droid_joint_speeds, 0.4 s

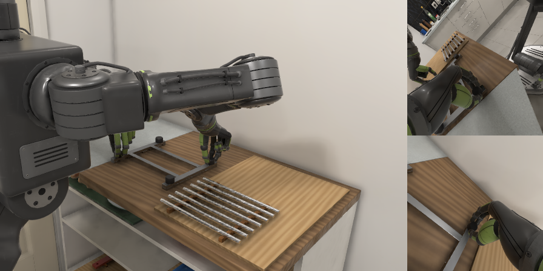R joints 94 27 -117 98 49 -54 84, 546 -79 33, 0 0 -100, 99 12 0, 17, tips 15 31 123, 24 63 125, 6 64 124, -10 40 63, -21 39 57. L joints 90 54 -111 107 120 -50 -69, 381 157 33, 0 -1 -100, 23 97 -1, 18, tips 16 -32 124, 23 -64 125, 6 -66 125, -10 -40 64, -21 -39 58. Torso joints 402. Base. Camera -285 -731 524, 72 59 -37, 65 -76 4

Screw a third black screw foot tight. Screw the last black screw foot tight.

[-0.17, -0.46, 0.21, -0.35, 0.22, -1.12, 1.24, 1.00, 0.001, -0.015, 0.009, 0.002, 0.011, 0.004, 0.001, 0.008, 0.004, 0.000, 0.000, -0.008, -0.001, 0.001, -0.007, -0.12, -0.50, 0.18, -0.55, 0.18, -1.04, -1.32, 0.99, -0.003, -0.005, -0.001, 0.000, 0.007, -0.001, 0.000, 0.003, 0.001, 0.000, 0.000, -0.007, 0.001, 0.000, -0.007, 0.007, 0.000, 0.000, 0.000]
